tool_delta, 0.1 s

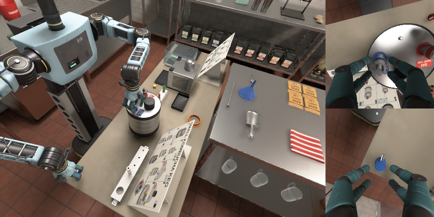R -379 843 242, 0 100 1, 100 0 6, 42, tips 19 -29 131, 19 29 131, -19 29 131, -19 -29 131. L -100 663 544, 0 100 0, 61 0 80, 36, tips 19 26 131, 19 -26 131, -19 -26 131, -19 26 130. Base. Camera 1682, 5 78 63, 100 -7 0

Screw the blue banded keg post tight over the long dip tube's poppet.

R500500500500500500501t500500500i500500500m500500500r500500500 L497503500500500474499t500500500i500500500m500500500r500500500 B500500500
